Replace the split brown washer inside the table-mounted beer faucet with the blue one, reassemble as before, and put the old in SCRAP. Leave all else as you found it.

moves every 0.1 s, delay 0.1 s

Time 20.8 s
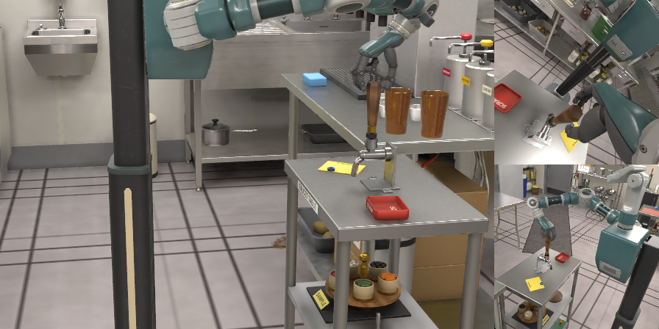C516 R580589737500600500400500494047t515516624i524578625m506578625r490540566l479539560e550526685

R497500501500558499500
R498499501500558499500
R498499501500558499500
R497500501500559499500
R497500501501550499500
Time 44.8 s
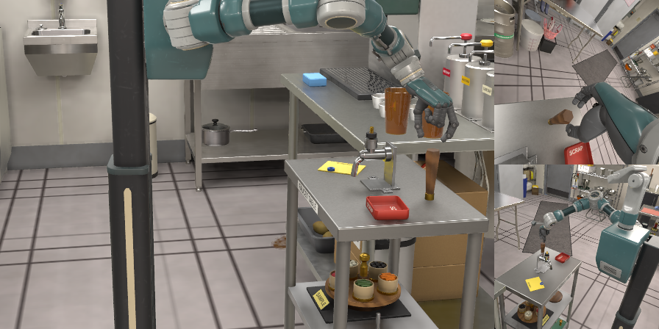C516 R612613714499600499582500442042t514518624i523575625m506575625r490541564l478540557e547531667

R474494516499558499500r500500502
R473497516500558500500r500499501
R473498516500558500500l500500501
R473498516499558500500e503517532
R473498516499557500500l500499501e501510526
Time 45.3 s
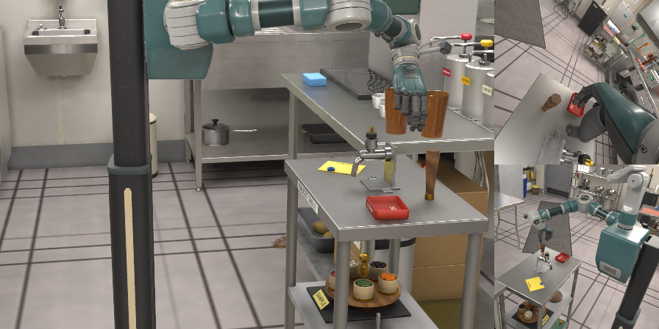C516 R601609722500600501493501400042t514518624i523575625m506575625r490540566l478540559e553537687

R473498517500557500500e501508517
R473498517500558500500
R473498516500558500500
R474498514500558500500
R476499513500558500500
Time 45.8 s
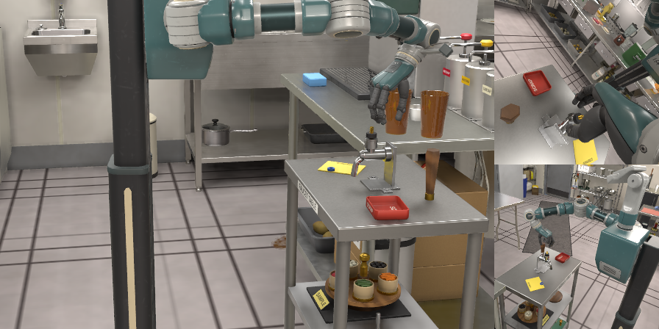C516 R588608731501600500411500454042t514518624i523575625m506575625r490540566l478539560e553541691

R481503511501559500500
R486508509501559500500
R491512505501559500500
R495514503500558500500
R498515502500558500500
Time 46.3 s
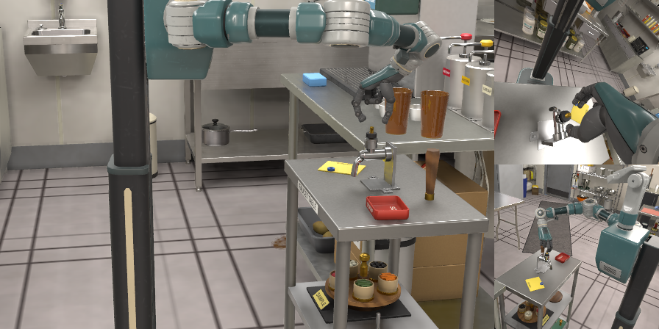C516 R580611736500600499421501561042t514518624i523575625m506575625r490540566l478539560e548544664

R499515501501556499500
R499513501501544499500
R498511501501529500500
R499507502501515500500
R500504501501507499500
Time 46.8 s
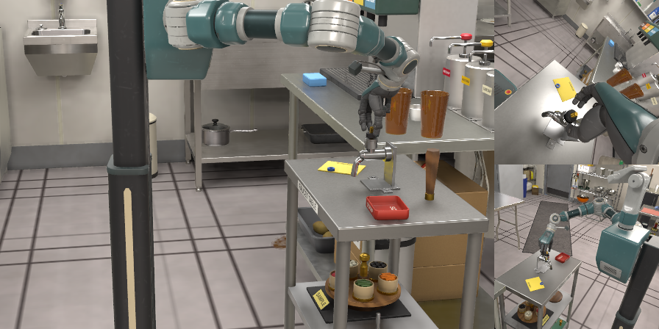C516 R580617737500600499482501598042t514518624i523575625m506575625r490540566l478539560e542542652

R499501500500502499500
hold
hold
hold
R499500500500499500500t501502500i500499500m500497500
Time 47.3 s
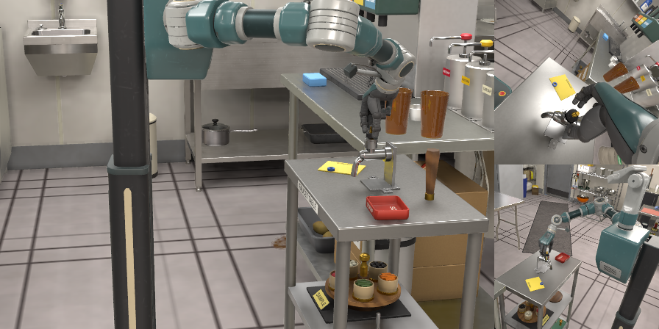C516 R580618736500600500487500599042t514518624i523575625m506575625r490540566l478539560e541542651

R499501499500498500500t501505500i500496500m500495500
R499501499500497500500
R499500500500497500500t500504500m500495500
R499500501500497500500t500503500i500497500m500495500
R498500502500497500500t500503500i500497500m500495500
